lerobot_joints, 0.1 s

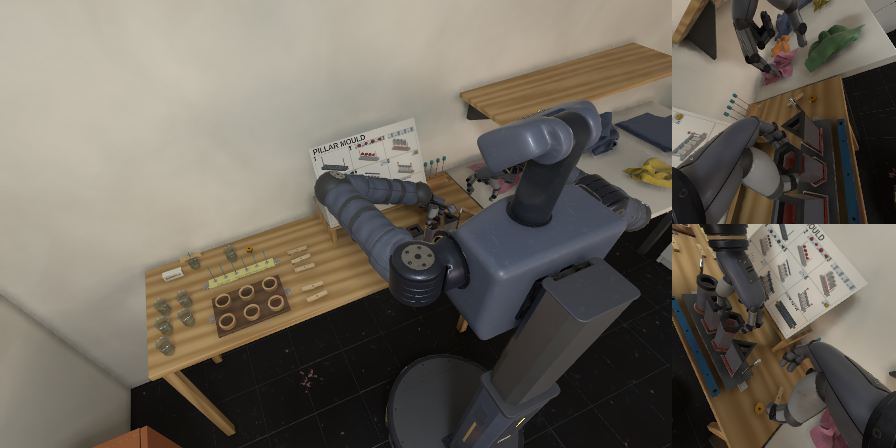R joints 4 56 -4 130 57 -74 7, 429 -271 214, 0 0 -100, 87 50 0, 57, tips 15 11 124, 24 83 125, 6 83 125, -10 40 66, -21 39 60. L joints 90 12 -117 102 51 -36 54, 447 -99 145, 0 0 -100, -50 86 0, 43, tips 15 -19 124, 23 -77 125, 6 -77 125, -10 -43 56, -22 -42 51. Torso joints 791. Base. Camera -286 486 1097, 66 -20 -72, -37 -93 -8
{"right_j1.pos": 3.6, "right_j2.pos": 55.7, "right_j3.pos": -4.4, "right_j4.pos": 130.1, "right_j5.pos": 57.5, "right_j6.pos": -74.5, "right_j7.pos": 7.2, "right_grip.pos": 59, "right_thumb_x.pos": 15.2, "right_thumb_y.pos": 11.1, "right_thumb_z.pos": 124.1, "right_index_x.pos": 23.9, "right_index_y.pos": 82.7, "right_index_z.pos": 125.1, "right_middle_x.pos": 5.9, "right_middle_y.pos": 83.0, "right_middle_z.pos": 124.8, "right_ring_x.pos": -9.8, "right_ring_y.pos": 40.2, "right_ring_z.pos": 66.0, "right_little_x.pos": -21.0, "right_little_y.pos": 38.9, "right_little_z.pos": 59.5, "left_j1.pos": 89.5, "left_j2.pos": 12.2, "left_j3.pos": -116.9, "left_j4.pos": 102.2, "left_j5.pos": 50.7, "left_j6.pos": -35.6, "left_j7.pos": 53.9, "left_grip.pos": 44, "left_thumb_x.pos": 15.3, "left_thumb_y.pos": -19.3, "left_thumb_z.pos": 124.1, "left_index_x.pos": 23.5, "left_index_y.pos": -76.8, "left_index_z.pos": 125.2, "left_middle_x.pos": 6.0, "left_middle_y.pos": -76.9, "left_middle_z.pos": 125.0, "left_ring_x.pos": -9.8, "left_ring_y.pos": -42.7, "left_ring_z.pos": 55.7, "left_little_x.pos": -21.8, "left_little_y.pos": -41.9, "left_little_z.pos": 50.8, "t1.pos": 791.4, "forward.pos": 0.0, "left.pos": 0.0, "turn_left.pos": 0.0}

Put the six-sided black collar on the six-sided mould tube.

{"right_j1.pos": 3.3, "right_j2.pos": 55.8, "right_j3.pos": -4.1, "right_j4.pos": 130.1, "right_j5.pos": 57.6, "right_j6.pos": -74.3, "right_j7.pos": 7.1, "right_grip.pos": 59, "right_thumb_x.pos": 15.3, "right_thumb_y.pos": 11.7, "right_thumb_z.pos": 124.1, "right_index_x.pos": 23.9, "right_index_y.pos": 82.6, "right_index_z.pos": 125.1, "right_middle_x.pos": 5.8, "right_middle_y.pos": 82.9, "right_middle_z.pos": 124.8, "right_ring_x.pos": -9.9, "right_ring_y.pos": 40.3, "right_ring_z.pos": 65.7, "right_little_x.pos": -20.7, "right_little_y.pos": 38.8, "right_little_z.pos": 59.5, "left_j1.pos": 88.9, "left_j2.pos": 12.1, "left_j3.pos": -117.0, "left_j4.pos": 101.6, "left_j5.pos": 50.2, "left_j6.pos": -35.3, "left_j7.pos": 53.8, "left_grip.pos": 29, "left_thumb_x.pos": 16.6, "left_thumb_y.pos": -40.8, "left_thumb_z.pos": 119.1, "left_index_x.pos": 22.7, "left_index_y.pos": -66.1, "left_index_z.pos": 123.3, "left_middle_x.pos": 6.0, "left_middle_y.pos": -66.4, "left_middle_z.pos": 122.1, "left_ring_x.pos": -10.2, "left_ring_y.pos": -42.4, "left_ring_z.pos": 56.0, "left_little_x.pos": -21.4, "left_little_y.pos": -41.8, "left_little_z.pos": 51.1, "t1.pos": 791.5, "forward.pos": 0.0, "left.pos": 0.0, "turn_left.pos": 0.0}
